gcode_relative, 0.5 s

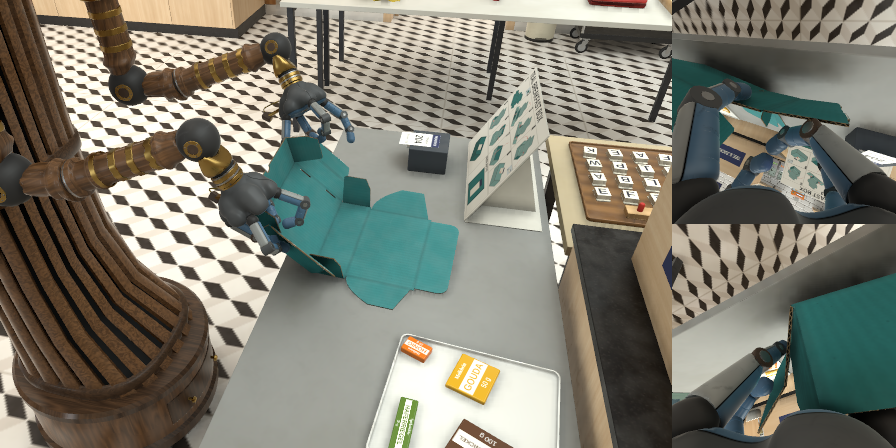R 657 -145 110, 52 6 -85, 79 34 51, 15, tips 0 -1 179, 35 0 132, 0 34 132, -34 0 132. L 651 226 138, 53 -37 -76, -49 60 -63, 0, tips 0 -19 147, 72 -2 182, 0 -35 132, -82 3 180. Base. Camera 967 -992 841, -18 78 -60, 97 23 0

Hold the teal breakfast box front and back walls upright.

T1 G91 G1 X-8.0 Y2.2 Z-21.1 A-4.2 B-12.1 C0.3 S14.0
T1 M100 (index) -0.6 0.5 -0.9
T2 G91 G1 X-6.9 Y-0.7 Z-43.0 A-0.5 B-14.8 C-2.3 S0.3
T2 M100 (thumb) 0.0 -1.0 -0.9
